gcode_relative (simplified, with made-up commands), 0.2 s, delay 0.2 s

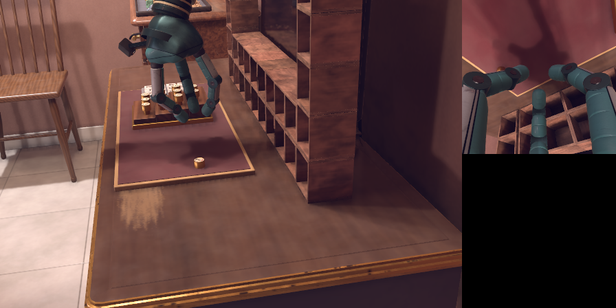R 244 -351 844, 11 -18 -98, 90 -41 17, 29, tips 0 -23 152, 20 11 153, -19 11 152. Base. Camera -482 -825 1143, 80 45 -41, 47 -88 -5

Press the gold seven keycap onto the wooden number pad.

G91 G1 X-18.2 Y-11.8 Z-12.2 A3.2 B1.8 C11.6 S28.7
